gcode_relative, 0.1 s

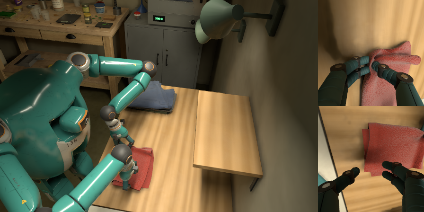R 399 -35 892, -2 21 -98, -19 96 21, 46, tips 0 -32 145, 12 31 147, -12 31 147. L 290 147 832, 32 5 -95, 94 13 32, 1, tips 0 9 143, 12 -9 145, -12 -9 144. Base. Camera 682 -506 1783, -25 71 -66, 93 35 3

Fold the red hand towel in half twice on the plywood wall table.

T1 G91 G1 X0.9 Y0.6 Z-1.3 A0.2 B0.6 C-1.0 S45.9
T2 G91 G1 X0.0 Y0.0 Z0.0 A0.0 B0.0 C0.0 S0.0
